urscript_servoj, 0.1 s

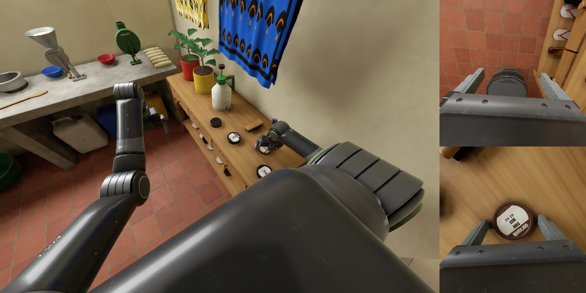R joints -11 47 101 37 -76 42, 374 -508 16, 20 -14 -97, -57 -82 0, 98. L joints 56 -16 61 -4 -115 24, 608 -16 198, 0 0 -100, 0 -100 0, 110. Torso joints 687. Camera 116 -42 688, 49 -31 -82, -53 -85 0
servoj([-0.1914, 0.8154, 1.7635, 0.6388, -1.3296, 0.7283]) # right
rq_move(28) # right
servoj([0.9843, -0.2871, 1.0620, -0.0684, -2.0012, 0.4138]) # left
rq_move(0) # left
set_torso([0.687])

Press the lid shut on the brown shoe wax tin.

servoj([-0.1901, 0.8152, 1.7604, 0.6400, -1.3287, 0.7261]) # right
rq_move(121) # right
